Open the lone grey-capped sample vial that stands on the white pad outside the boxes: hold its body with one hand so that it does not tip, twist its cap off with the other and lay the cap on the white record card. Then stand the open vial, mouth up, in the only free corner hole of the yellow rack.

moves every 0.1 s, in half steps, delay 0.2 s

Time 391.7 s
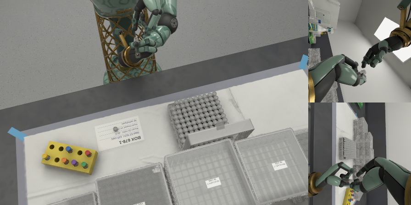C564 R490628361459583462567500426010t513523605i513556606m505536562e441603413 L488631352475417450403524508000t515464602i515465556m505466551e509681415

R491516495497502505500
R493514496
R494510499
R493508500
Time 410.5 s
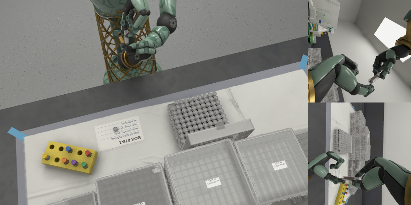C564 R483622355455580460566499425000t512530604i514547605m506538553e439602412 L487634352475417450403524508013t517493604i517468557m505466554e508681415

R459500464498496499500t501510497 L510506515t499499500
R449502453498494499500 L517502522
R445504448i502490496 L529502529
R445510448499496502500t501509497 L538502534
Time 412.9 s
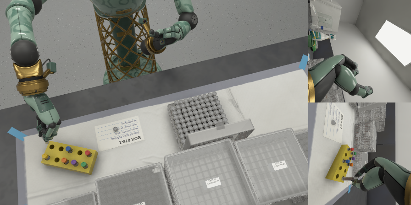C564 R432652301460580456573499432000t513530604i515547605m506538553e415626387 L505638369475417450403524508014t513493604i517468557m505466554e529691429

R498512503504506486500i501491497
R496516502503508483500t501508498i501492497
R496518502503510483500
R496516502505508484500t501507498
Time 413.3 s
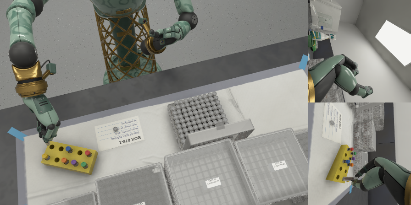C564 R431654300464584458571495429000t514530604i514548605m506538553e415629386 L505638369475417450403524508014t513493604i517468557m505466554e529691429

R498514503504506489500i501493498
R500510507501504494500t501506498i501494498 L502500504
Ri500494498
Rt500505498i500495498m500500501
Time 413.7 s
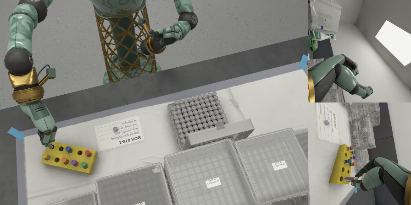C564 R430657299470588463566491426001t513530604i514548605m506538553e418631385 L505638369475417450403524508014t513493604i517468557m505466554e529691429

R501500510
Rt501506498i501494498
Rt501509498i501491497
Rt502514496i503487495
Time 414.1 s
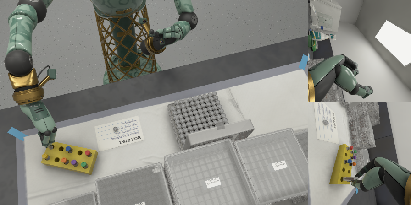C564 R430658299471588463566490425001t513529604i513548605m506538553e417631385 L505638369475417450403524508014t513493604i517468557m505466554e529691429

Rt502514495i503486494
R501502510t501512496i502488495
R499502513t501510497i500489496m500500499
R499502513t501509497i499491496
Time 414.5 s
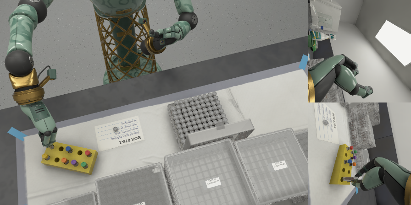C564 R431658299471588463566490425000t513530604i515548605m506538553e417631385 L505638369475417450403524508014t513493604i517468557m505466554e529691429

R499502513t502508497i501491497
R502502513t501507498i501493498
R503502511
hold
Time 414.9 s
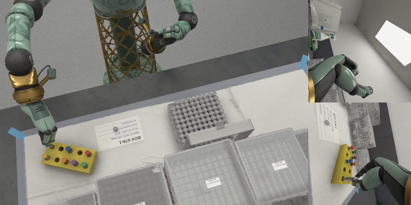C564 R430658300471588463566490425000t513530604i513547605m506538553e414630385 L505638369475417450403524508014t513493604i517468557m505466554e529691429

Rt501507498
Rt501505498i501494498m500500501
Rt501504499i501496499m500500502
Rt500503499i500497499m500499503
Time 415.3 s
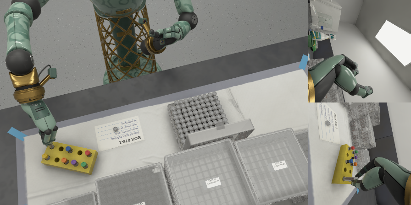C564 R430659300471588463566490425001t514530604i513548605m506538553e413630386 L505638369475417450403524508014t513493604i517468557m505466554e529691429

Rt500504499i501496499m500499503
R500502507
R500504507
R500504507
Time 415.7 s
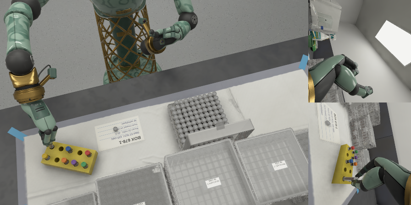C564 R430659300471588463566490425001t514529604i514548606m506537556e413630386 L505638369475417450403524508014t513493604i517468557m505466554e529691429

R500506507t500503499m499500501
R502506508
R502504508i500497499m500500501
Rm500500501
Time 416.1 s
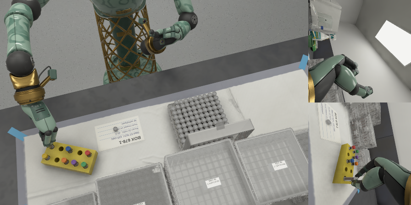C564 R430660300471588463566490425001t513529604i514548606m505537557e413630385 L505638369475417450403524508014t513493604i517468557m505466554e529691429

Rt500505499i500496498
Ri500495498
Rt501507498i501494498m500500499
Rt501509497i501492497m500500498
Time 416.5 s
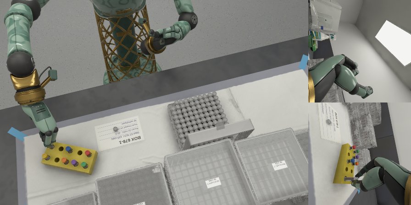C564 R430660300471588463566490425001t513529604i513548605m505537558e413630385 L505638369475417450403524508014t513493604i517468557m505466554e529691429

R500502507
R500508507502500501500m500500498
R503510507504500500500m500500498
R503512507506500501500m500500498
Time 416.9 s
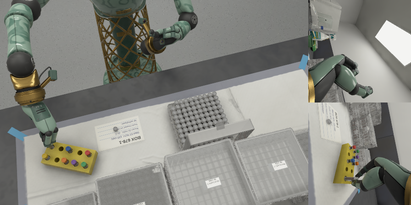C564 R430660300471588463566490425000t513530604i513548605m505537556e413630385 L505638369475417450403524508014t513493604i517468557m505466554e529691429

R503512507505500503500
R502512508503500502500e553528490
R502510513503500499500m500501499e549526492
R502506513e527516498
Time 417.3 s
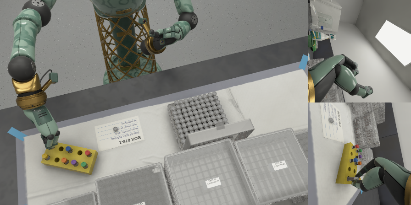C564 R430663299470589467566494425000t513530604i513548605m505537554e419634384 L505638369475417450403524508014t513493604i517468557m505466554e529691429

Re498502499
R498502511e476492497
Re469490498
R499504513
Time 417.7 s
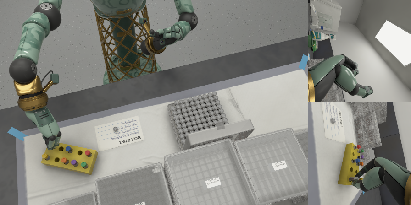C564 R431664299470590468566495425000t513530604i513548605m505538553e423636383 L505638369475417450403524508014t513493604i517468557m505466554e529691429

R500504512500500500500
hold
hold
hold
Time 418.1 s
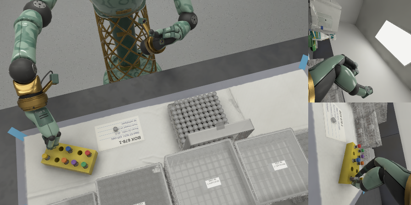C564 R430665300470590468566495425000t513530604i513548605m505538553e419635384 L505638369475417450403524508014t513493604i517468557m505466554e529691429

R500500512
hold
hold
Rt500504499i501495499
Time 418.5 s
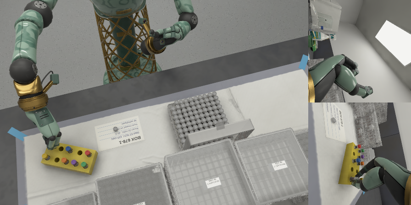C564 R431665300470590468566495425000t513530604i513548605m505538553e420635384 L505638369475417450403524508014t513493604i517468557m505466554e529691429

R501502510t500501500i500499500
Rt500499500i500501500
Rt500497500i500502500
Rt500496500i499504500
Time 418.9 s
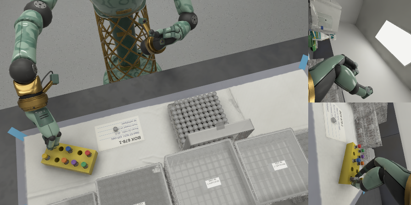C564 R431665300470590468566495425001t513529604i513548605m505538553e419635384 L505638369475417450403524508014t513493604i517468557m505466554e529691429

Rt500493500i499507500m500500502
Ri500507500m500499504
Ri500505500m500500504
R503494514m500499505
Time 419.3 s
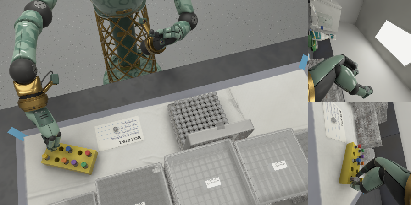C564 R430665300470590468566495425009t513524604i513554605m505538554e419635384 L505638369475417450403524508014t513493604i517468557m505466554e529691429

R507488516m500501503
R507478520m500500502
R508472526m500500502
R509470528m500500502
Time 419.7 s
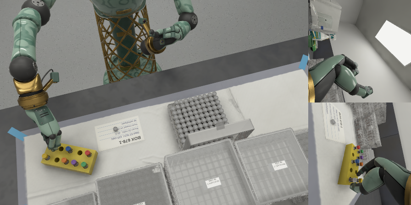C564 R431663300470590468566495425013t513521604i513557605m505537559e418633384 L505638369475417450403524508014t513493604i517468557m505466554e529691429

R508468530
R508460537m500500501
R506454545
R500454554m500499501
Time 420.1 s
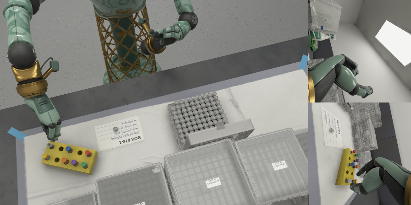C564 R433656305470590468566495425013t513521604i513557605m505537561e414626387 L505638369475417450403524508014t513493604i517468557m505466554e529691429

R497458559
R495466555
R496476546
R498488527
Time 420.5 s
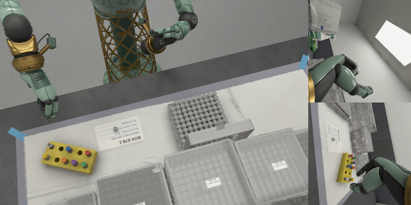C564 R432646316470590467566495425013t513521604i513557605m505536562e406617394 L505638369475417450403524508014t513493604i517468557m505466554e529691429

R500498512
hold
hold
hold
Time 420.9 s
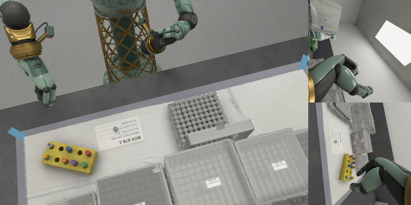C564 R432644320470590468566495425013t513521604i513557605m505536562e402614398 L505638369475417450403524508014t513493604i517468557m505466554e529691429

hold
R501498505
R504496505
hold
hold
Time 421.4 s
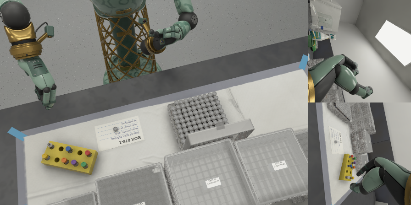C564 R432644320470590468566495425013t513521604i513557605m505536562e402614398 L505638369475417450403524508014t513494604i517468557m505466554e529691429

hold
hold
hold
hold
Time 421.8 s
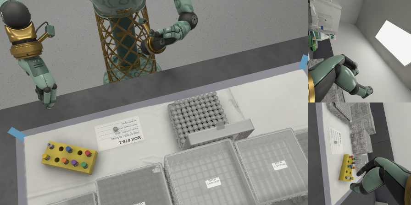C564 R432643320470590468566495425013t513521604i513557605m505536562e402614398 L505638369475417450403524508014t513493604i517468557m505466554e529691429

hold
hold
hold
hold
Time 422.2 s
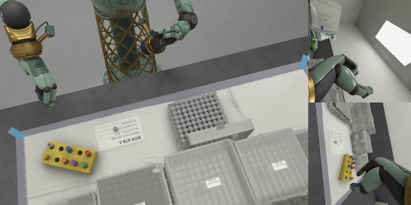C564 R432643320470590468566495425013t513521604i513557605m505536562e402614398 L505638369475417450403524508014t513493604i517468557m505466554e529691429

done
